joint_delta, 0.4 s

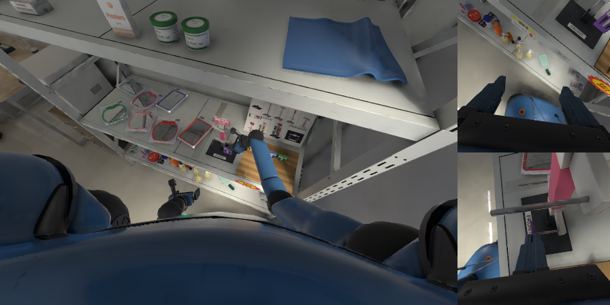R joints -17 18 74 30 -73 118, 557 44 919, 15 55 -82, 96 -27 0, 1. L joints 4 -49 135 0 -54 -171, 263 228 948, 53 4 -85, 20 -98 8, 94. Torso joints 801. Base. Camera 95 7 1709, 48 5 -88, 11 -99 0

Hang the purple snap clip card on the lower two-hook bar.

R511527453506512479499 L501499500501501499500 B500500500
